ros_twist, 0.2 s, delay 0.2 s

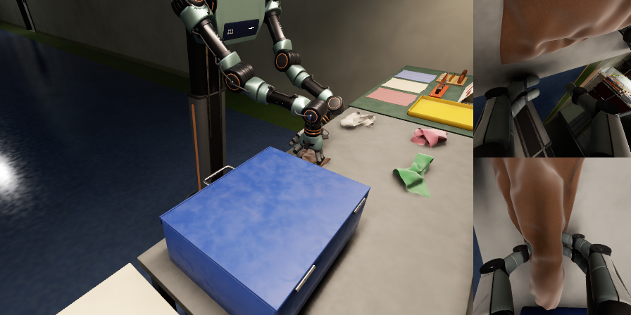R 576 -114 849, -1 12 -99, 100 7 0, 38, tips 0 -35 145, 12 20 147, -12 20 147. L 450 -17 855, -43 -57 -70, 20 -81 54, 40, tips 0 29 145, 12 -28 147, -12 -28 146. Base. Camera 959 -992 1458, -55 64 -54, 76 65 0

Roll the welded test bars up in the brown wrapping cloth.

right_twist: {linear: {x: 0.000, y: 0.004, z: -0.011}, angular: {x: -0.12, y: 0.01, z: 0.00}}
right_gripper: {position: 0.023}
right_thumb: {thumb_x: 0.000, thumb_y: 0.000, thumb_z: 0.000}
right_index: {index_x: 0.000, index_y: 0.000, index_z: 0.000}
right_middle: {middle_x: 0.000, middle_y: 0.000, middle_z: 0.000}
left_twist: {linear: {x: -0.001, y: -0.002, z: 0.000}, angular: {x: 0.00, y: 0.00, z: 0.00}}
left_gripper: {position: 0.040}
left_thumb: {thumb_x: 0.000, thumb_y: 0.000, thumb_z: 0.000}
left_index: {index_x: 0.000, index_y: 0.000, index_z: 0.000}
left_middle: {middle_x: 0.000, middle_y: 0.000, middle_z: 0.000}
cmd_vel: {linear: {x: 0.000, y: 0.000}, angular: {z: 0.00}}
